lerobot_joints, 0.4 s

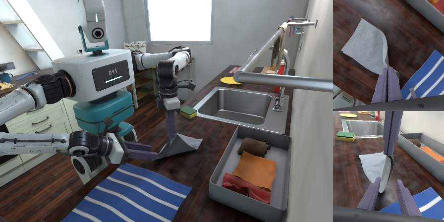R joints 82 77 -104 129 100 -16 -30, 423 -122 985, 41 76 -50, 88 -47 0, 41. L joints 98 6 -90 80 -82 93 -59, 459 -30 1023, 0 0 -100, 73 -68 0, 2. Torso joints 397. Base. Camera 823 -566 1444, -52 73 -44, 83 55 -6
{"right_j1.pos": 81.5, "right_j2.pos": 77.4, "right_j3.pos": -104.4, "right_j4.pos": 128.9, "right_j5.pos": 100.3, "right_j6.pos": -15.7, "right_j7.pos": -29.6, "right_grip.pos": 32, "left_j1.pos": 98.0, "left_j2.pos": 5.8, "left_j3.pos": -89.5, "left_j4.pos": 79.5, "left_j5.pos": -82.3, "left_j6.pos": 92.7, "left_j7.pos": -59.0, "left_grip.pos": 2, "t1.pos": 397.0, "forward.pos": 0.0, "left.pos": 0.0, "turn_left.pos": 0.0}

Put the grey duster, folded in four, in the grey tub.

{"right_j1.pos": 84.7, "right_j2.pos": 69.3, "right_j3.pos": -110.5, "right_j4.pos": 125.2, "right_j5.pos": 86.4, "right_j6.pos": -11.0, "right_j7.pos": -14.6, "right_grip.pos": 32, "left_j1.pos": 98.0, "left_j2.pos": 5.9, "left_j3.pos": -89.5, "left_j4.pos": 79.5, "left_j5.pos": -82.3, "left_j6.pos": 92.6, "left_j7.pos": -59.0, "left_grip.pos": 0, "t1.pos": 397.3, "forward.pos": -0.1, "left.pos": -0.1, "turn_left.pos": 0.0}
